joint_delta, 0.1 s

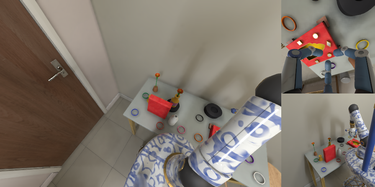R joints 6 36 -33 108 24 46 9, 420 -239 109, -6 -1 -100, 49 -87 -2, 31, tips 0 -23 132, 20 12 133, -20 12 133. Torso joints 535. Base. Camera 3 185 767, 49 27 -83, 48 -88 0

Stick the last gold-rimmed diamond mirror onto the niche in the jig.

R488434478514474533506500t500500500i500500500m500500500 B500500500
